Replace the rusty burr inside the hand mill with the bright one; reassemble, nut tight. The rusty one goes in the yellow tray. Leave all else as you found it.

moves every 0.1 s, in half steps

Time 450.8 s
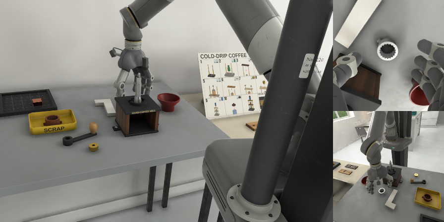C525 R479605501502600503555497584094t500440676i530557678m500558678r470557678e531492428

hold
R500510500t500505500i500496500m500496500r500496500
R500522498t500512500i500488500m500488500r500488500
R500534498500502500500i500488500m500488500
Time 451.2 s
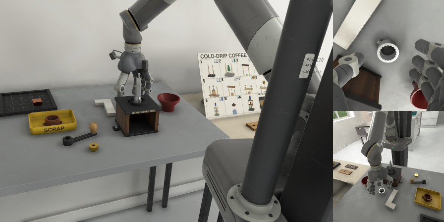C525 R479608501502600503555497584080t500447676i530550678m500550678r470550678e530493429

R500540500t500510500i500488500m500488500r500488500
R500536500t500511500i500488500m500488500r500488500
R500524500t500511500i500488500m500488500r500488500
Rt500512500i500488500m500488500r500488500
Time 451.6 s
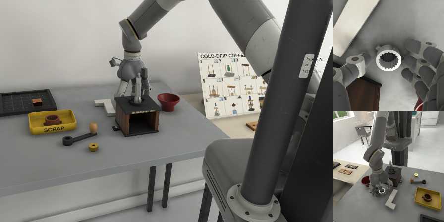C525 R479615501502600502555497583054t500459676i530536678m500536678r470536678e528496431

Rt500513500i500489500m500489500r500489500
Rt500507500i500495500m500495500r500494500
Rt500506500i500496500m500501500r500496500
Rt500507498i500497499m500496499r500497499
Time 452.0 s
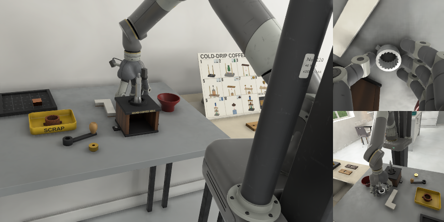C525 R479615501502600503555497583042t500467677i530528678m500532678r470528678e528496431

Rt500518494i500492497m500489497r500492497
Rt500526490i500487496m500482495r500487496
Rt500521492i500491497m500483495r500491497
R502494500t500517494i500494499m500478495r500495499
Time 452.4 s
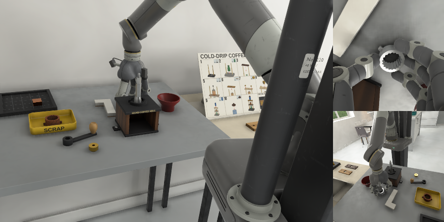C525 R479615501502600503555497583038t500474674i530517675m500536679r470517675e528496431

R500486500t500512496i500499500m500481496
R500470500t500509498i500502501m500483497r500501501
R500460500t500506499i500504502m500484497r500502501
R500462500t500504499i500505502m500485497r500504501
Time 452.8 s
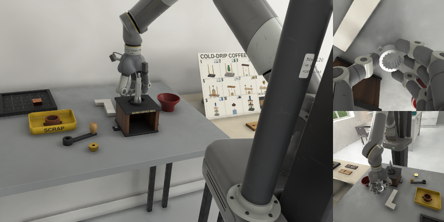C525 R479608501502600503555497583039t500473675i530519676m500535679r470518676e530494429

R500476500t500502499m500487497r500505501
R500488500t500501500i500503501m500489498r500505502
Ri500503501
Rt500504499i500501500m500487497r500501500
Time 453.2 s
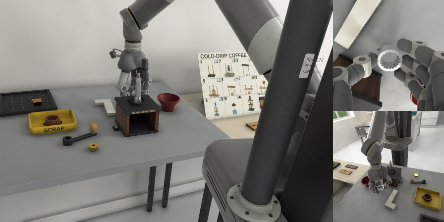C525 R479606501502600503555497583040t500469676i530523677m500533679r470523677e530493428

Rt500506499
R500498500t500505499m500491498
R500484500m500489497
R502468498500498500500
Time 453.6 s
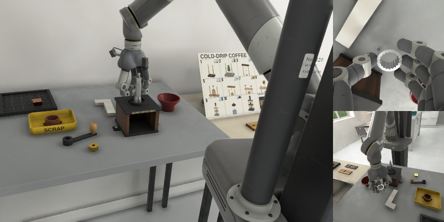C525 R479604501502600503555497583040t500469676i530522677m500532679r470522677e531492428

R504440487500498498500t500506498
R506416475498496498500
R508398462495494497500
R512396449493492495500t500508498
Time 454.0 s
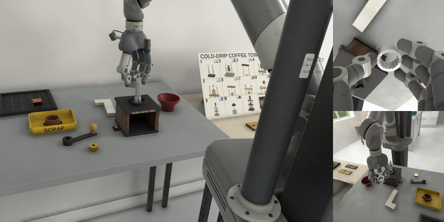C525 R481585495503600501552498586040t500469676i530522677m500532679r470522677e535485422

R514400439493490495500t500509498i500499500m500489497r500499500
R516404428493490493500m500488497
R518412418493492493500
R520428413493494495500t500508498m500490497
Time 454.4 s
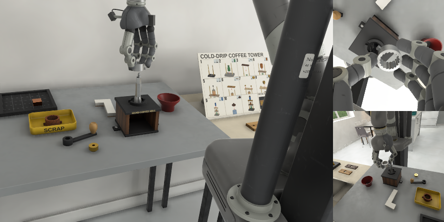C525 R484566479507600497546500589039t500469676i530522677m500532679r470522677e543475411

R517472422493494495500t500507498
R514520439t500506498i500501500r500501500
R506562466
R502580487m500488497
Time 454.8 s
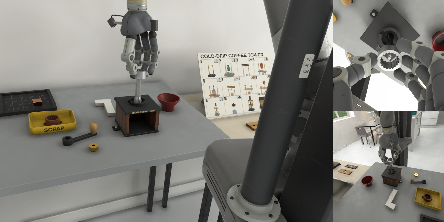C525 R487572468509600495544501590040t500469676i530522677m500532678r470522677e548471404

R500584500t500508498i500499500r500499500
R500576502t500509498m500487497r500498500
R502554500t500510498
R502530498
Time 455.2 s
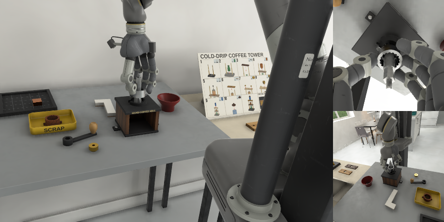C525 R487587468509599495544501590039t500470676i530521677m500532679r470521677e543474408

R500512498t500508498m500489498
Rt500506498i500501500r500501500
Rt500504499m500490498r500502501
Rt500503499i500502500m500491498r500503501
R500500500
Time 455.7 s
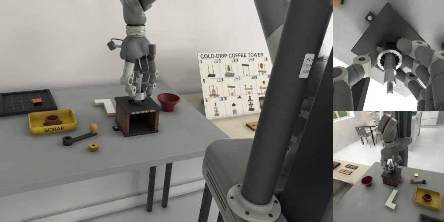C525 R487588468509599495544501590040t500469676i530523677m500533679r470523677e543475408

R500504502500498500500
R500506502498498502500t500505499m500489497
R500506502t500507498i500499500m500488497r500499499
R500506500t500508498
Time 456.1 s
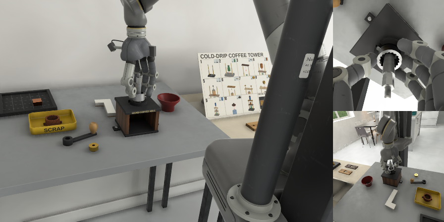C525 R487589468508600494543502590040t500469676i530523677m500532679r470523677e543475409

R498504502
R497500505i500499500r500499500
R500500502507500503500
R503502495515500508500
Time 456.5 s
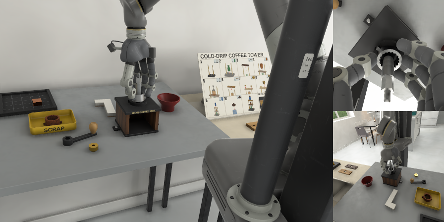C525 R486590468506600497543500590040t500469676i530522677m500532679r470522677e543475409

R503502493515500508500
R503502493511500506500t500507498m500490497r500501500
R502508498507500503500i500501500
R502506498t500506498
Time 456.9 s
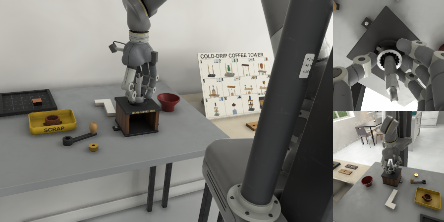C525 R487591467502600505544495590040t500469676i530522677m500532679r470522677e546472405

R502504500m500489497
Rt500508498i500499500m500488497r500499500
R500500500t500510498m500487497r500498500
Rt500511498i500498500
Rt500508498m500490498
Rt500502499i500501500m500496499r500501500
Rt500499500i500502500m500501500r500502500
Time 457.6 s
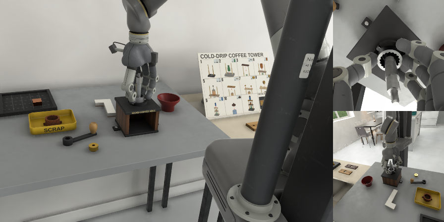C525 R487591467503600505544495590040t500469676i530521677m500532679r470521677e546472404

Rt500497500i500504500m500502500r500504500
R500496500t500496500i500504500m500503500r500505500
R500484500t500495500i500505500m500504500r500505500
R500468500t500488500i500516501m500510500r500515501
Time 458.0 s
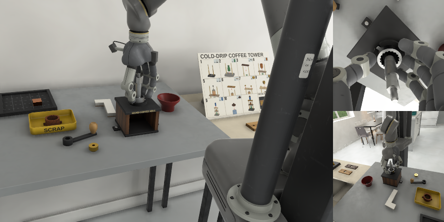C525 R487590467503600505544494590047t500465676i530526677m500536679r470526677e546472404

R502442500t500482500i500523501m500517499r500523501
R502416500t500476500i500528501m500523500r500528501
R502396502t500473499i500528500m500526499r500529500
R505390507t500473500i500527500m500527500r500527500
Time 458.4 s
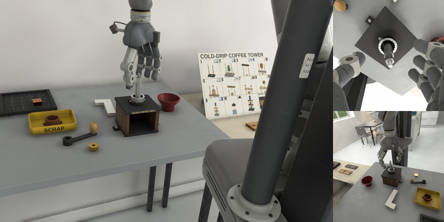C525 R487573468502600505544494590095t500442677i530556679m500560679r470556678e552469400

R524408536t500480499i500520499m500517499r500520499
R544436568t500488499m500507499
R558476590r500504500
R563510595496500501500
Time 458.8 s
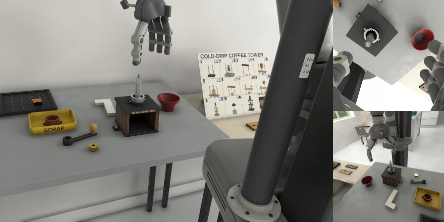C525 R495558480502600505544495590129t500423676i530575678m500576678r470575678e555468402

R563536595t500499500
R558552590
R552568578500500502500
R546582569498500502500
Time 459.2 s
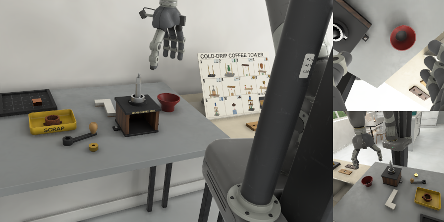C525 R508569499501600503543497590130t500422676i530575678m500576678r470575678e552473414

R538594556
R527598542
R517590526
R508576513
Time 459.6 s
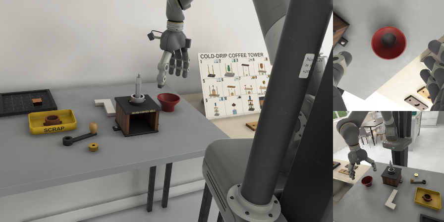C525 R515590509501600501543498590130t500422676i530575678m500576678r470575678e549480425

R503554504500500502500
R502532500
R502514500
R500504500
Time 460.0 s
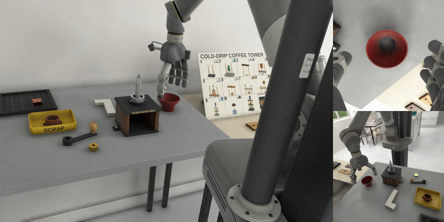C525 R515598510500600501543499590130t500422676i530575678m500576678r470575678e548482428

hold
hold
R500510500t500509500i500491500m500491500r500492500
R500520500t500512500i500487500m500487500r500488500
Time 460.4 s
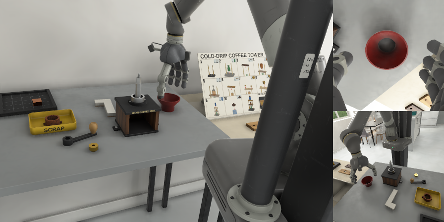C525 R515600510500600502543498590121t500427676i530571678m500571678r470571678e548483428

R500534498t500511500i500487500m500487500r500489500
R500542498t500507500i500487500m500487500r500489500
R500538500t500505500i500487500m500487500r500488500
R500522502t500505500i500487500m500487500r500488500
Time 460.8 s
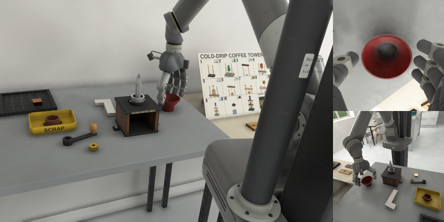C525 R515607510500600501543499590096t500435676i530554678m500554678r470556678e546485431

R500510500t500508500i500494500m500495500r500489500
Rt500510500i500495500m500495500r500495500
Rt500510500m500501500r500496500
Rt500501500i500499500m500498500r500499500
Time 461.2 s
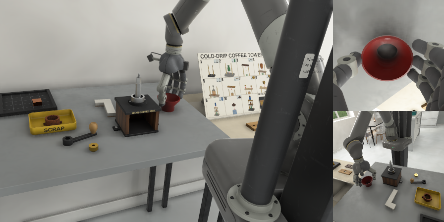C525 R515608510500600502543499590087t500442676i530548678m500552678r470548678e546486432

Rt500504500i500497500m500493500r500496500
Rt500509500i500494500m500489500r500494500
Rt500512500i500494500m500489500r500494500
R500498498t500515499i500492499m500486499r500492499
R500492500t500515499i500493500m500484499r500492499
